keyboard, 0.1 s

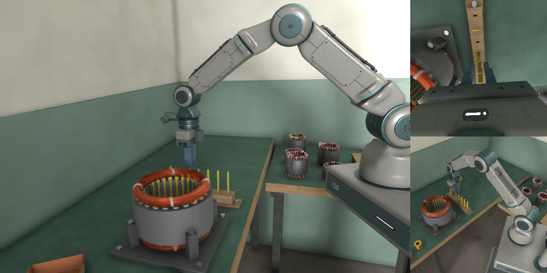R -62 325 858, -1 100 0, 32 1 95, 24. Base. Camera 459, -1 27 96, 100 4 0

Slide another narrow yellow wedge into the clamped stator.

> f4
